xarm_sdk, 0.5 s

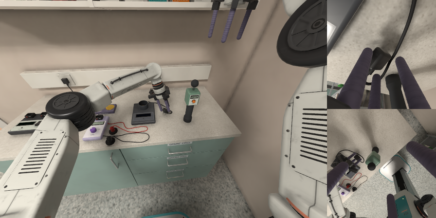R 638 -317 1330, 0 0 -100, 0 -100 0, 116. L 681 -90 931, -15 -28 -95, 83 -55 3, 49. Camera 141 -11 1397, 75 -9 -65, -11 -99 0
right.set_servo_cartesian([638.1, -316.8, 1330.3, -179.9, 0.1, 0.0])
right.set_gripper_position(850)
left.set_servo_cartesian([681.1, -90.4, 930.6, 178.3, 18.3, 55.8])
left.set_gripper_position(361)

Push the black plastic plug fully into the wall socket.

right.set_servo_cartesian([638.2, -317.0, 1330.2, -180.0, 0.0, 0.0])
left.set_servo_cartesian([676.7, -84.6, 934.8, 157.1, 19.3, 45.1])
left.set_gripper_position(293)
